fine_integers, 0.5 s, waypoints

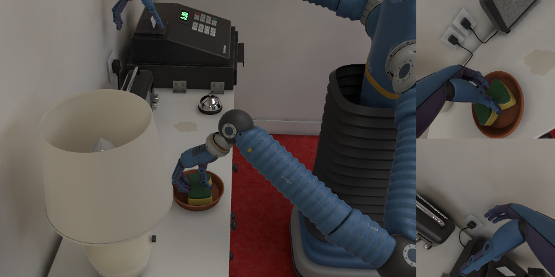R 878 10 286, 0 0 -100, 100 0 0, 116, tips 15 -27 139, 23 111 142, 6 111 142, -11 111 137. L 661 478 35, 0 0 -100, -100 0 0, 38, tips 15 -10 144, 23 -64 143, 6 -63 143, -11 -65 138. Camera 574 1400 905, 5 -79 -61, -100 -6 0
87824,962,28619,-22213,-22210,50,11620,1502,-2702,13872,2305,11069,14224,606,11095,14215,-1056,11149,13747,66144,47776,3510,-22230,22192,1,3807,1493,-1018,14397,2310,-6390,14316,625,-6261,14266,-1100,-6496,13818

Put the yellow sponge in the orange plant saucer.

87802,962,28655,-22211,-22213,26,11620,1502,-2701,13873,2305,11069,14224,607,11094,14215,-1056,11148,13747,66137,47752,3310,-22241,22193,15,7955,1496,733,14063,2318,-8811,14157,630,-8788,14182,-1082,-8880,13732
